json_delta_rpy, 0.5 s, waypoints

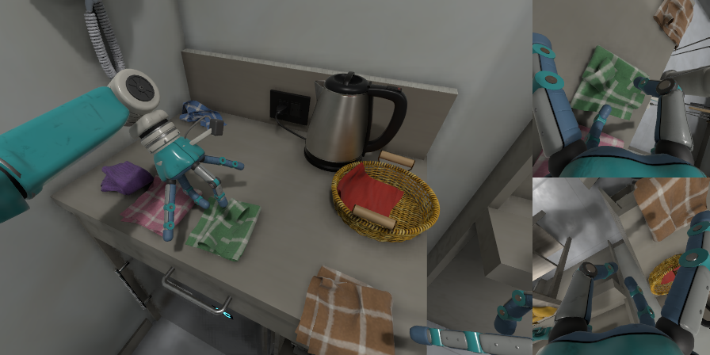R 288 -207 238, 34 4 -94, 94 9 34, 18, tips 0 -15 123, 96 0 109, 0 16 123, -96 0 109. L 448 183 193, -16 -58 -80, -32 -74 60, 49, tips 0 31 123, 96 0 108, 0 -31 123, -96 0 109. Base. Head 13 41. Camera 158 18 533, 73 16 -66, 22 -98 0

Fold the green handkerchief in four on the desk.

{"right": {"position": {"x": -0.3, "y": 0.0, "z": 0.1}, "index": {"index_x": 0.2, "index_y": 0.0, "index_z": -0.2}, "middle": {"middle_x": 0.0, "middle_y": -0.1, "middle_z": 0.0}, "ring": {"ring_x": -0.3, "ring_y": 0.0, "ring_z": -0.2}}, "left": {"position": {"x": -2.0, "y": -10.2, "z": 11.3}, "rotation": {"roll": 6.3, "pitch": -6.3, "yaw": -16.4}, "grip": 0.41, "thumb": {"thumb_x": 0.0, "thumb_y": 1.0, "thumb_z": 0.0}, "index": {"index_x": 0.3, "index_y": 0.0, "index_z": -0.3}, "middle": {"middle_x": 0.0, "middle_y": -2.0, "middle_z": 0.0}, "ring": {"ring_x": -0.5, "ring_y": 0.0, "ring_z": -0.1}}, "head": {"pan": 0.1, "tilt": 0.1}}
